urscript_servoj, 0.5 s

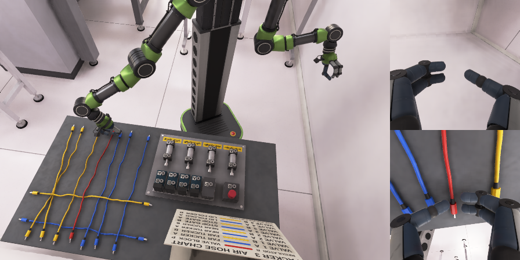R joints 86 36 36 25 -103 39, 162 -731 13, -1 0 -100, -59 -81 0, 17, tips 0 -17 127, 12 17 129, -12 17 129. L joints 63 -9 120 20 -99 -74, 384 477 200, 87 -17 -47, -43 21 -88, 31, tips 0 24 129, 12 -24 130, -12 -24 130. Torso joints 735. Base. Camera 878 -558 1073, -46 21 -86, 38 92 2
servoj([1.4984, 0.6365, 0.6224, 0.4363, -1.8028, 0.6856]) # right
rq_move(220) # right
set_thumb([0.000, -0.017, 0.127]) # right
set_index([0.012, 0.017, 0.129]) # right
set_middle([-0.012, 0.017, 0.129]) # right
servoj([1.1069, -0.1545, 2.0858, 0.3526, -1.7295, -1.2852]) # left
rq_move(193) # left
set_thumb([0.000, 0.024, 0.129]) # left
set_index([0.012, -0.024, 0.130]) # left
set_middle([-0.012, -0.024, 0.130]) # left
set_torso([0.735])
set_base([0.000, 0.000, 0.0000])

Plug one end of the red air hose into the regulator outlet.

servoj([1.5091, 0.7613, 0.3404, 0.4194, -1.6630, 0.6104]) # right
rq_move(214) # right
set_thumb([0.000, -0.020, 0.130]) # right
set_index([0.012, 0.017, 0.130]) # right
set_middle([-0.012, 0.019, 0.131]) # right
servoj([1.1063, -0.1552, 2.0871, 0.3522, -1.7295, -1.2844]) # left
rq_move(192) # left
set_thumb([0.000, 0.024, 0.130]) # left
set_base([0.000, 0.000, 0.0001])
